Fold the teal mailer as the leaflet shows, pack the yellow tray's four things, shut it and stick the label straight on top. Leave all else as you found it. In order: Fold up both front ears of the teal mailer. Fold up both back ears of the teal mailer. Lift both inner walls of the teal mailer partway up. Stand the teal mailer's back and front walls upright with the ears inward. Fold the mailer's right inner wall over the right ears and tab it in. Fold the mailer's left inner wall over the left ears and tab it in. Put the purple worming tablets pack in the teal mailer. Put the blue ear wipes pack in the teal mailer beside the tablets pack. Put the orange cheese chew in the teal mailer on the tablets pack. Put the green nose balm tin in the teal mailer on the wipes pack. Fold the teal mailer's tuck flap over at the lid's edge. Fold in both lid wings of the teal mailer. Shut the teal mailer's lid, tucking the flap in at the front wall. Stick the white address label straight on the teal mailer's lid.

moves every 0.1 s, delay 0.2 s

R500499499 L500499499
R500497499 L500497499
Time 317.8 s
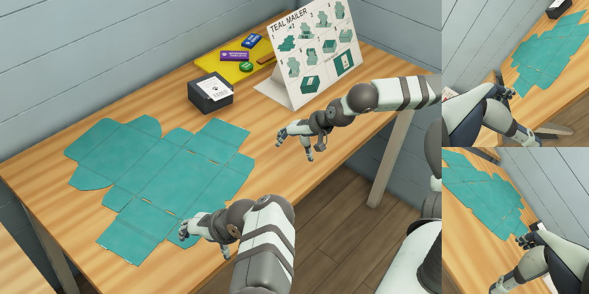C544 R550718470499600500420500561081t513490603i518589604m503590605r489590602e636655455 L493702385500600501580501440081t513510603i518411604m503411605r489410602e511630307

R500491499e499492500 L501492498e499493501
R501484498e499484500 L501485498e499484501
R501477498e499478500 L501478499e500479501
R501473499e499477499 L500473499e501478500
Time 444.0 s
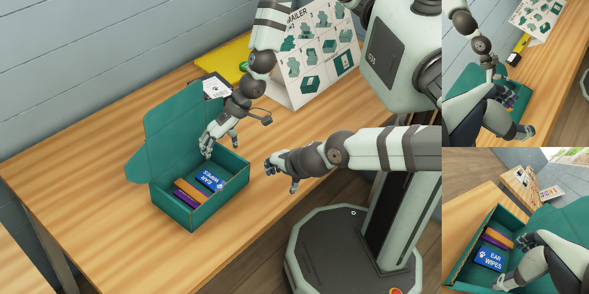C544 R504717475500600499407499464078t513494604i517585605m504584605r489585602e541609518 L538702429498600504546505412055t512494604i518427605m503427605r490427602e599619372

R538499548501531500500
R526500553501535500500t500499499
R517501559501539499500t501499500
R509502563501541499500
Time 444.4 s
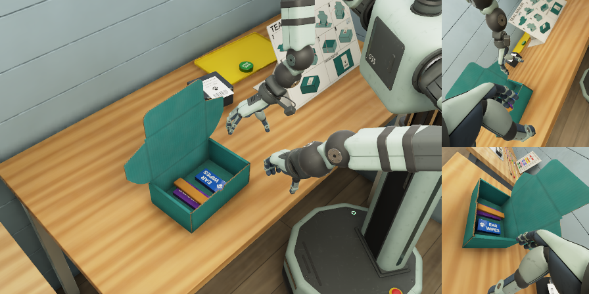C544 R522716493500600499400500507081t513486601i517592603m504593604r489593600e545606512 L538702429498600504546505412055t512494604i518427605m503427605r490427602e599619372

R505503565500542499500t500499500
R503503565500543499500t499500500
R501502565501543499500e484504538
R499502564501543499500
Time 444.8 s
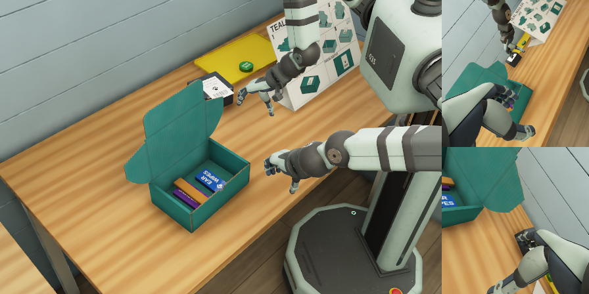C544 R525717523501600498428502569081t513485601i517592603m504593604r489594600e542607520 L537702429498600504546505412055t512494604i518427605m503427605r490427602e599619372

R496503564501542500500
R495504563501542500500
R494504563501542500500
R493505563501540500500
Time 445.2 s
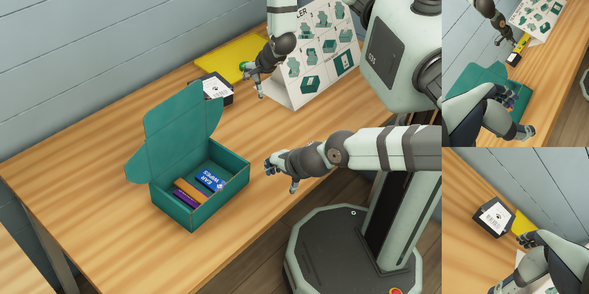C544 R523719551500600498483502599081t513486601i517592603m504593604r489594600e537608539 L538702429498600504546505412055t512494604i518427605m503427605r490427602e599619372

R494505562501537500500
R497507562501532500500
R501509561501526500500
R504512561501519500500
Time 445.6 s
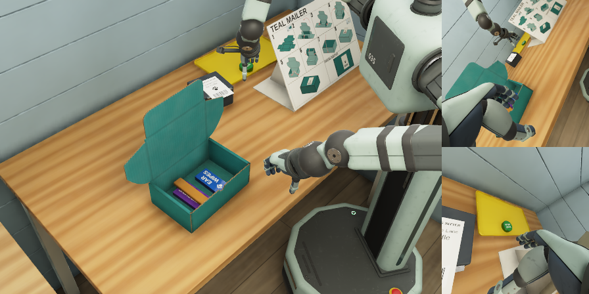C544 R521721575500600499533501594081t513486601i517592603m504593604r489594600e536613558 L537702429498600504546505412055t512494604i518427605m503427605r490427602e599619372

R505514561501514500500
R506514561500512500500
R506513556500511500500
R505511536500507500500
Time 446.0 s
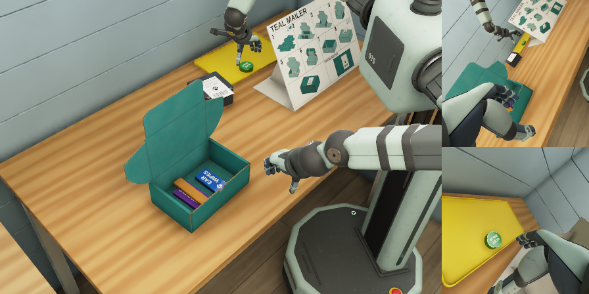C544 R522726601500600499557500582081t513486601i517592603m504593604r489594600e538621572 L538702429498600504546505412055t512494604i518427605m503427605r490427602e599619372

R503509512
R501504500
hold
hold
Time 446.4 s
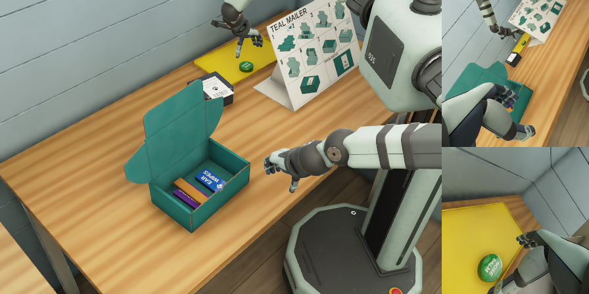C544 R523731614501600499564500577081t513486601i517592603m504593604r489594600e538627576 L537701429498600504546505412055t512494604i518427605m503427605r490427602e599619372

R501500499
R501502499t500503501i500498501m500498501r500498501
R500510498t500506503i500495503m500494502r500494502
R499520497501500501500t500509503i500491503m500491502r500491502
